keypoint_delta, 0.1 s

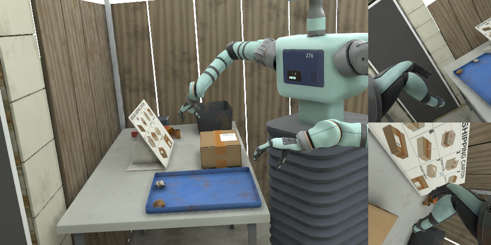R -4 471 1897, 29 82 48, -92 11 37, 76, tips 12 -5 105, 18 84 105, 3 84 106. L 224 433 1112, -49 82 29, 87 49 7, 66, tips 12 0 105, 18 -78 107, 3 -78 105. Base. Camera 660, -2 25 97, 100 8 0

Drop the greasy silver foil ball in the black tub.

R488502457497501508480520467t500500500i500500501m500500500 L500500500504502500496497500t500500500i500496498m500500500 B500500500
